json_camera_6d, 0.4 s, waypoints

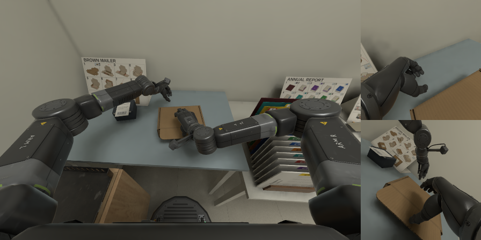R -1 21 595, -18 24 95, -32 -93 18, 90, tips 15 -9 123, 21 96 125, 4 96 125, -13 97 122, -27 95 107. L -69 -142 746, 39 53 75, -5 83 -56, 32, tips 15 -24 125, 21 -70 126, 4 -70 126, -13 -70 122, -27 -73 109. Base. Head 0 49. Camera 585, 0 -66 -76
{"right": {"position": [-0.001, 0.021, 0.595], "rotation": [-0.930, 0.273, -0.245, -0.320, -0.931, 0.177], "gripper": 0.090, "thumb": [0.015, -0.009, 0.123], "index": [0.021, 0.096, 0.125], "middle": [0.004, 0.096, 0.125], "ring": [-0.013, 0.097, 0.122], "little": [-0.027, 0.095, 0.107]}, "left": {"position": [-0.069, -0.142, 0.746], "rotation": [0.921, -0.177, -0.347, -0.050, 0.829, -0.557], "gripper": 0.032, "thumb": [0.015, -0.024, 0.125], "index": [0.021, -0.070, 0.126], "middle": [0.004, -0.070, 0.126], "ring": [-0.013, -0.070, 0.122], "little": [-0.027, -0.073, 0.109]}, "base": [0.000, 0.000, 0.000], "head": [0.001, 0.851]}

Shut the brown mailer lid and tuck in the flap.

{"right": {"position": [0.001, 0.037, 0.613], "rotation": [-0.933, 0.271, -0.239, -0.282, -0.959, 0.013], "gripper": 0.096, "thumb": [0.015, -0.014, 0.122], "index": [0.021, 0.101, 0.125], "middle": [0.004, 0.100, 0.125], "ring": [-0.013, 0.101, 0.122], "little": [-0.027, 0.101, 0.105]}, "left": {"position": [-0.061, -0.124, 0.763], "rotation": [0.921, -0.178, -0.347, -0.049, 0.831, -0.554], "gripper": 0.031, "thumb": [0.015, -0.024, 0.125], "index": [0.021, -0.070, 0.126], "middle": [0.004, -0.070, 0.126], "ring": [-0.013, -0.070, 0.122], "little": [-0.027, -0.073, 0.109]}, "base": [0.000, 0.000, 0.000], "head": [0.002, 0.850]}
